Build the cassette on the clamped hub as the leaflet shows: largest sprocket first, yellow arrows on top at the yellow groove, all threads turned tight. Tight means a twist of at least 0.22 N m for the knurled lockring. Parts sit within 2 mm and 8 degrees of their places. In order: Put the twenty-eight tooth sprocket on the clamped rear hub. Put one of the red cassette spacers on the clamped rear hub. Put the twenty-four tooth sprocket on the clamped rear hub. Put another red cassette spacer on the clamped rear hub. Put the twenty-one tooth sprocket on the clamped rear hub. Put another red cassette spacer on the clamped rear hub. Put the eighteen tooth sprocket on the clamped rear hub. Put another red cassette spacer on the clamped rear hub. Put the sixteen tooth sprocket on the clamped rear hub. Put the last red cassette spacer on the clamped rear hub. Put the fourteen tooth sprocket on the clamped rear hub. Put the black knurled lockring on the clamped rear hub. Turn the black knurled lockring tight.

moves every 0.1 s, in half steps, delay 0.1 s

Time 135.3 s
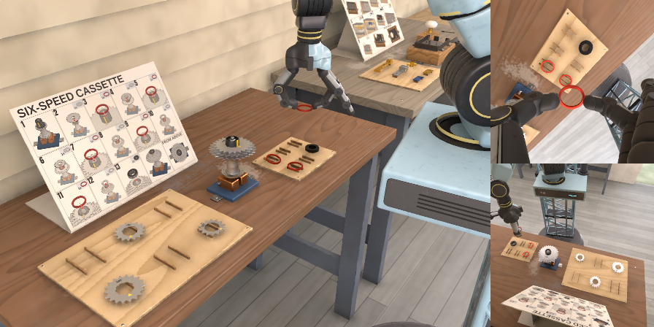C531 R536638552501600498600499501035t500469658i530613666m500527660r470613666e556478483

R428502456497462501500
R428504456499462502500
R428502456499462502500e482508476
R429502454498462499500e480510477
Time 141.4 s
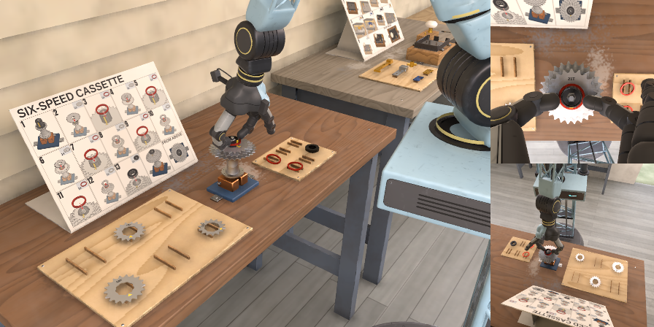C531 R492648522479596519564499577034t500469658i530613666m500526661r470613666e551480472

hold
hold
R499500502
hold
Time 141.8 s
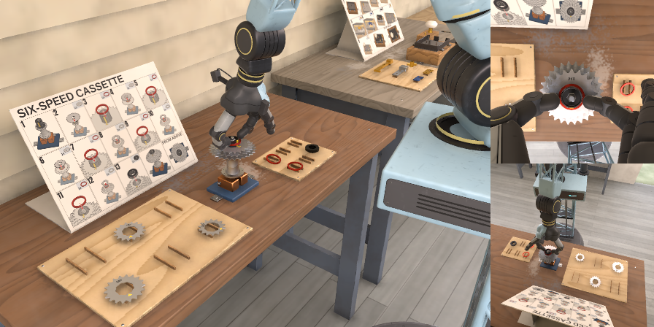C531 R492648522478596519564499577034t500469658i530613666m500526660r470613666e551480472

R500502500
hold
R500504500
hold
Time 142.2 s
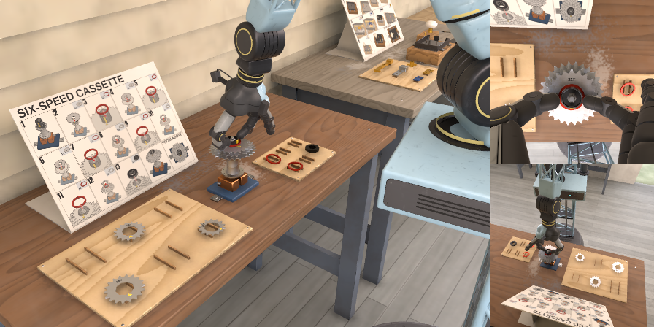C531 R492648522478596519564499577034t500469658i530613666m500526660r470613666e551480473

hold
hold
R500502500
R500506500
R500510500
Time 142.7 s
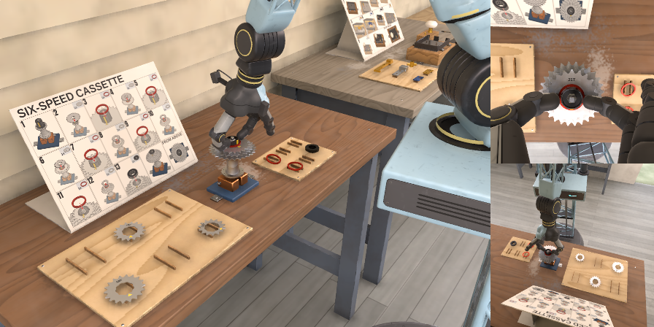C531 R492649522478596519564499577034t500469658i530613666m500526660r470613666e550481473

R500510500
R500508500
R500510500
hold
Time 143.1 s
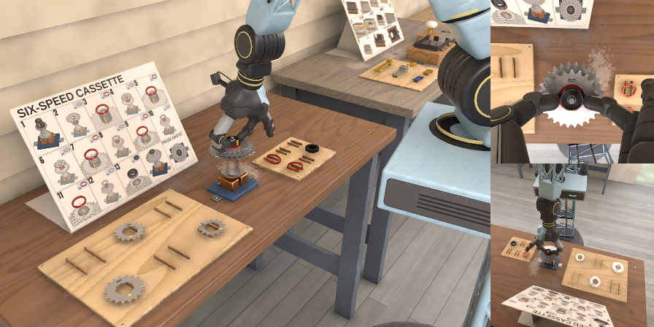C531 R492650522478596519564499577035t500469657i530613666m500527659r470613666e550481474

hold
R502504501
R502502501
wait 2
R500502500t500501500m500499500
Rt500500499m500500499
R500500500t500499500m500501500
hold
Rt500498500m500502500
R501496498t500497500i500501499m500504500r500501499
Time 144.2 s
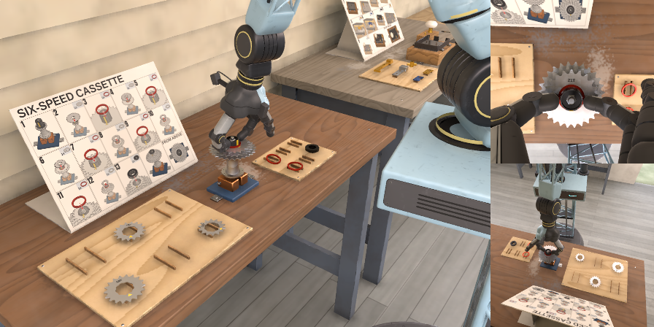C531 R492650522478596519564499577036t500468657i530613666m500527659r470613666e550481474

R501482498t500495501i500503498m500506500r500503498
R500466500i500507495m500506501r500507495
R502456501i500508494r500508494
R502460501i500506495r500506494
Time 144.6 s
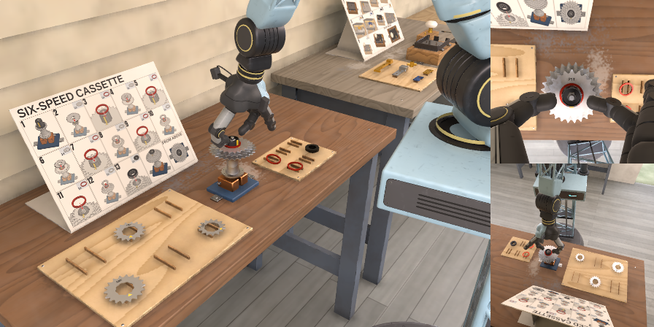C531 R492645522478596519564499577046t500464657i530619662m500533659r470619662e552479471

R500474500i500504496r500504496
hold
Ri500504497
hold
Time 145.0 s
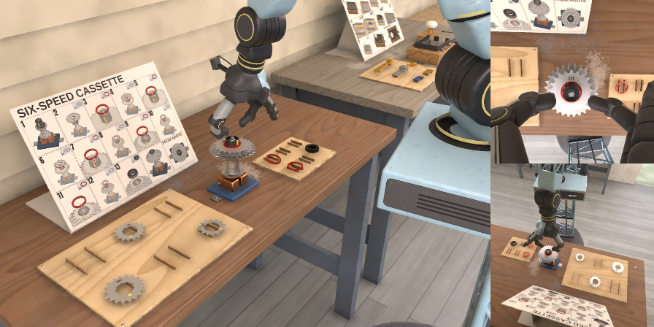C531 R492640522478596519564499577048t500463658i530620661m500534660r470623658e557477467

Ri500503497r500501499
Rt500494508m500507507
Rt500479517m500524516
Rt500461519m500543518
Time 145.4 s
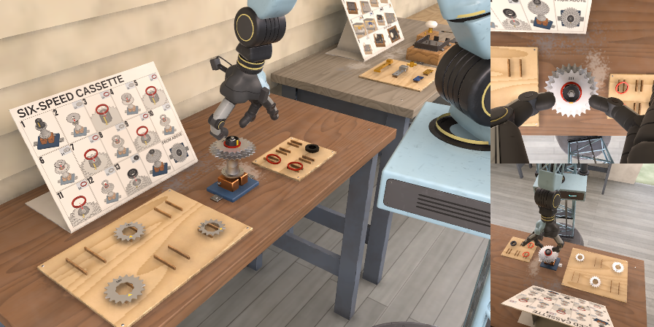C531 R492640522478596519564499577056t500460662i530624657m500539664r470624657e556477467

Rt500453511m500546510
Rt500469504
Rt500483499m500514499
Rt500492497
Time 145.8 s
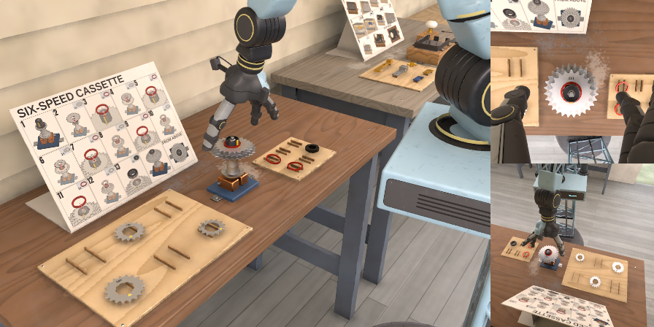C531 R492640522478596519564499577153t500413678i530624657m500589678r470624657e556477467

Rt500495498m500501500
R499498497t500498499m500498500
R495488487505502504500t500503499m500494500
R488478473510502511500t500508500m500492500e525490465
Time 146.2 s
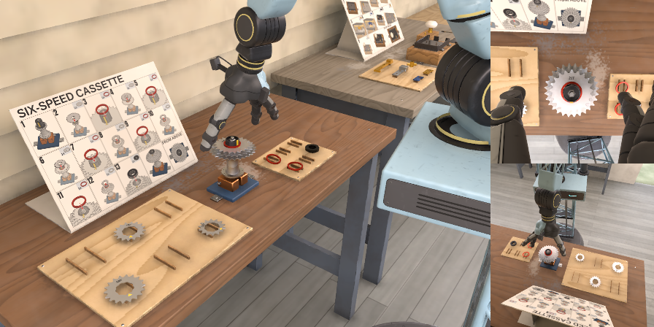C531 R492640522478596519564499577153t500409676i530624657m500589679r470624657e557477467

R482480457512502512500t500510499m500490499e522494453
R477488450511502509500t500510499m500490499e509502442
R473496448509504509500t500509500m500490500e499508434
R471500443509504509500t500508500m500490500e494514427
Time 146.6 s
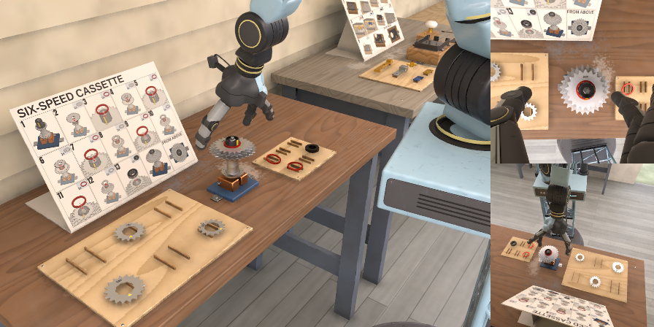C531 R487636513471592527565498576132t500421676i530624657m500576678r470624657e560476458

R471504438507504508500t500506500m500490500e493520420
R469510433507504508500t500506500m500489500e490528412
R463516426507504508500t500507500m500489500
R461522421507504508500t500508500m500489500
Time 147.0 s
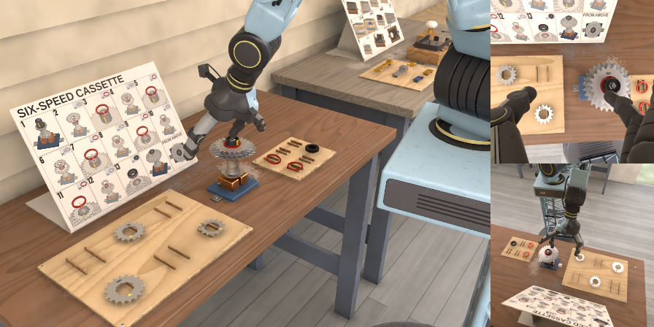C531 R481637500467589533568498574112t500428676i530624657m500564678r470624657e559480442

R459526417506504507500t500508500m500489500
R460530420t500508500m500495500
R461534423501504503500t500509500m500495500
R460536424499504502500t500509500m500496500
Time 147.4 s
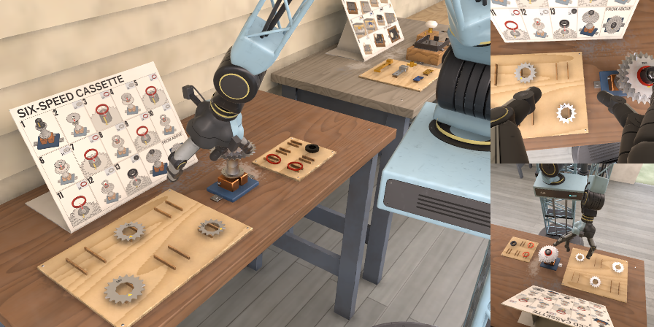C531 R471644481465586537570498571092t500438676i530624657m500553678r470624657e555493416

R460536420497504501500t500509499
R461534423495504498500t500498500
R460534424492502494500t500505500i500497503m500486499r500497503e479532473
R460534424488502492500t500501500i500501499m500499500r500501500
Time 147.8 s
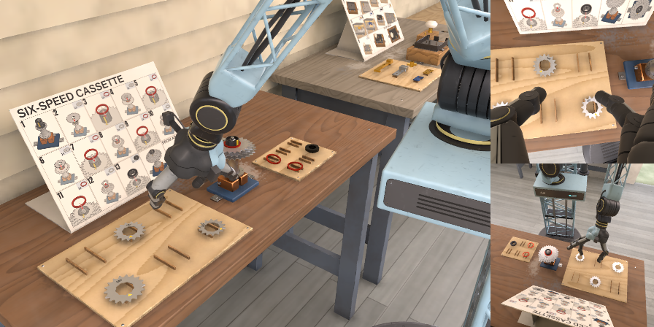C531 R463652465467588535572499569081t500443676i530624658m500547678r470624657e552503404

R459534426486504492500t500504500i500501499
R460532424485504489500t500501500m500503500r500501499
R458534424483502488500t500504500m500503500
R457532425480504486500
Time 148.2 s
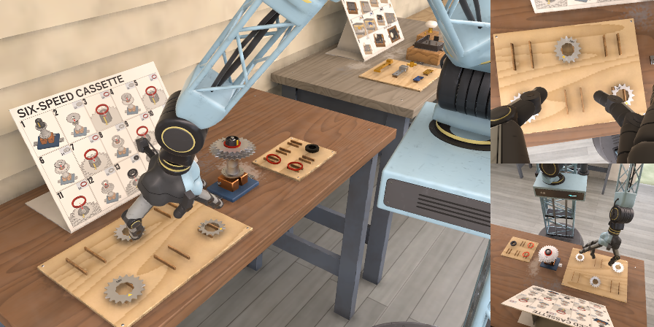C531 R455659448475593528574500567078t500446676i530625657m500547678r470624657e545509402

R458532428479504484500
R458532428477502483500
R462530434475502482500
R467524447476504480500
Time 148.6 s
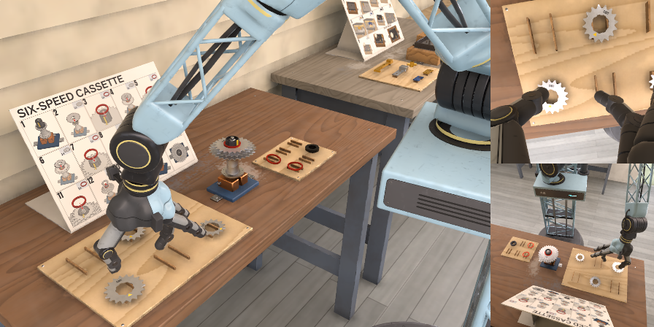C531 R447666435486598516576500565077t500449676i530625657m500548678r470624657e538514405

R474516462476504480500
R481512474478502481500
R490504489
R496500498493500497500
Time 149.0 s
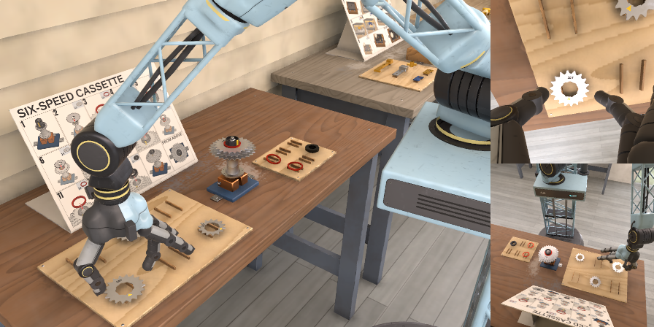C531 R443669426500600502578499563077t500449676i530625657m500548678r470625657e527519413

hold
hold
hold
R500502500
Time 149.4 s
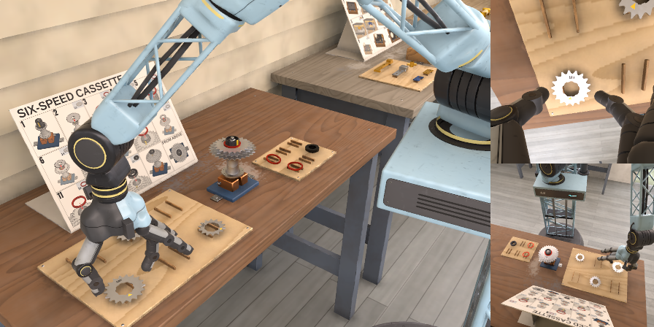C531 R443669426500600500578500563077t500449676i530625657m500548678r470625657e525519415

R500510500
R499518502
R502522501
R502518501
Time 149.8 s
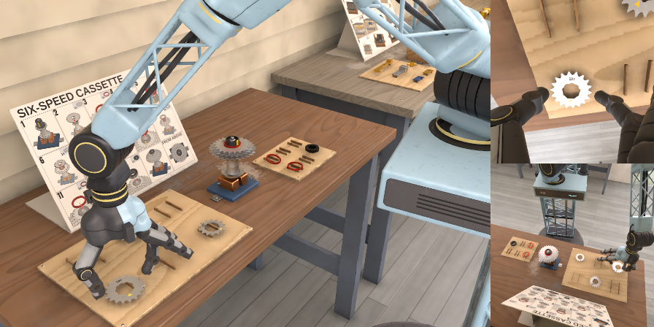C531 R443673426500600500578500563077t500449676i530625657m500548678r470625657e524521415

R499510502
R499502502
hold
Rt500502500m500498500
Rt500505500m500495500
